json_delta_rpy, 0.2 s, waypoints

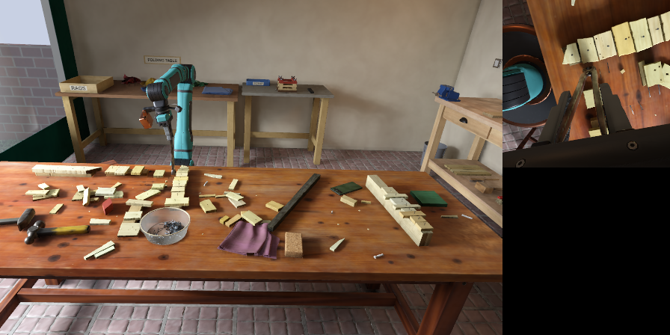R 394 20 984, 0 19 -98, 100 0 0, 33. Base. Camera 1882 379 1543, -90 3 -44, 2 100 4

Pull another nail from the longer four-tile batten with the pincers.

{"arm": {"position": {"x": 0.2, "y": 2.7, "z": -10.5}, "rotation": {"roll": 2.5, "pitch": -0.1, "yaw": 0.0}}, "base": {"forward": 0.0, "left": -0.5, "turn_left": 0.0}}
